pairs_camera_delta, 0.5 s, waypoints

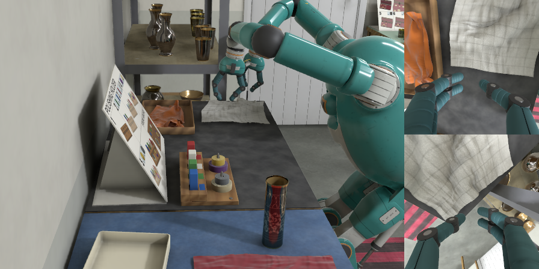R 186 -193 2005, -14 78 61, -76 -48 44, 21, tips 0 -20 145, 12 18 147, -12 18 147. L 85 -135 1778, -17 90 41, 99 15 8, 28, tips 0 22 144, 12 -23 145, -12 -23 145. Base. Camera 661, 1 -92 -38

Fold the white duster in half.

R: position x=-18 y=+1 z=-9 rotation rx=-4.8 ry=-17.3 rz=-9.0 grip=+7 thumb thumb_x=+0 thumb_y=-3 thumb_z=+0 index index_x=+0 index_y=+3 index_z=+0 middle middle_x=+0 middle_y=+3 middle_z=+0 | L: position x=+45 y=+28 z=+38 rotation rx=-2.3 ry=+1.9 rz=-1.2 grip=+5 thumb thumb_x=+0 thumb_y=+3 thumb_z=+2 index index_x=+0 index_y=-2 index_z=+1 middle middle_x=+0 middle_y=-2 middle_z=+1
